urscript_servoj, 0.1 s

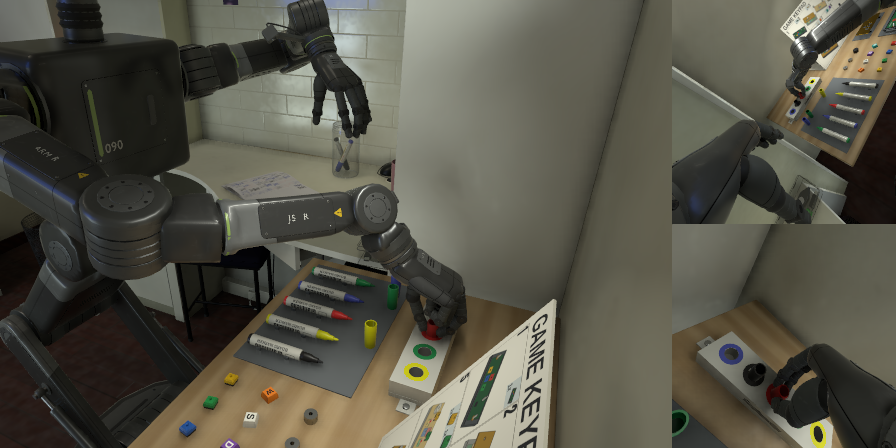R joints 77 5 -84 58 46 -56 49, 642 41 44, 4 2 -100, 97 24 4, 11, tips 15 32 124, 23 57 125, 6 58 125, -10 43 56, -22 42 51. L joints 110 86 -81 136 93 -74 28, 337 274 266, 0 -1 -100, -91 42 -1, 96, tips 15 12 123, 21 -106 124, 4 -106 125, -13 -107 122, -28 -104 102. Torso joints 294. Base. Camera 778 -550 513, -42 79 -45, 88 47 1
servoj([1.3374, 0.0887, -1.4640, 1.0156, 0.8019, -0.9842, 0.8559]) # right
rq_move(227) # right
set_thumb([0.015, 0.032, 0.124]) # right
set_index([0.023, 0.057, 0.125]) # right
set_middle([0.006, 0.058, 0.125]) # right
set_ring([-0.010, 0.043, 0.056]) # right
set_little([-0.022, 0.042, 0.051]) # right
servoj([1.9210, 1.5069, -1.4171, 2.3773, 1.6296, -1.2909, 0.4907]) # left
rq_move(0) # left
set_thumb([0.015, 0.012, 0.123]) # left
set_index([0.021, -0.106, 0.124]) # left
set_middle([0.004, -0.106, 0.125]) # left
set_ring([-0.013, -0.107, 0.122]) # left
set_little([-0.028, -0.104, 0.102]) # left
set_torso([0.294])
set_base([0.000, 0.000, 0.0000])

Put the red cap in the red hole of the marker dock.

servoj([1.3377, 0.0902, -1.4635, 1.0182, 0.8011, -0.9846, 0.8565]) # right
rq_move(220) # right
set_thumb([0.015, 0.031, 0.124]) # right
set_index([0.023, 0.058, 0.125]) # right
set_middle([0.006, 0.059, 0.125]) # right
set_ring([-0.010, 0.044, 0.056]) # right
set_little([-0.021, 0.041, 0.051]) # right
servoj([1.9206, 1.5074, -1.4176, 2.3783, 1.6289, -1.2903, 0.4911]) # left
set_base([0.000, 0.000, -0.0003])
